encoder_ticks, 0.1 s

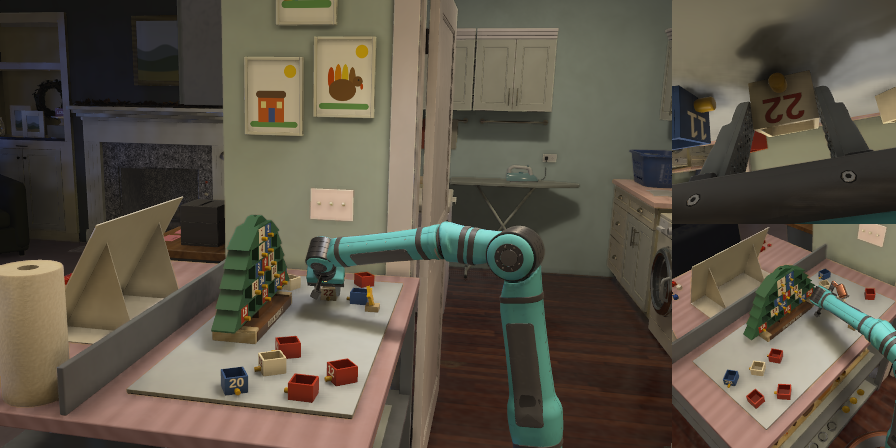R joints 11 4 99 -46 65 83, 718 -274 42, 15 -69 -71, 98 21 0, 50. Base. Camera 71 1576 638, 31 -93 -19, -95 -32 2
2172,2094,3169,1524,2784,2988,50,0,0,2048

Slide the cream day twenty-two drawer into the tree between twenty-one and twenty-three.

2171,2096,3168,1524,2788,2992,44,0,0,2048
